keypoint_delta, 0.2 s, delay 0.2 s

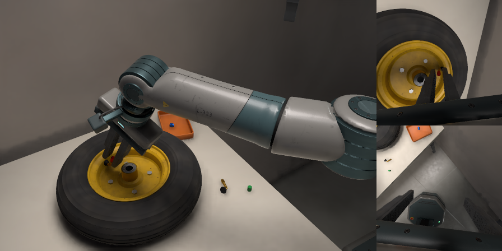R 250 323 838, 0 100 0, 30 0 95, 128. L -160 564 567, -36 91 22, -75 -42 52, 17. Camera 654, 1 64 77, 100 -1 0

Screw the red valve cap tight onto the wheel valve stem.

R500500500499500500499501500 L501501500495508463502493538
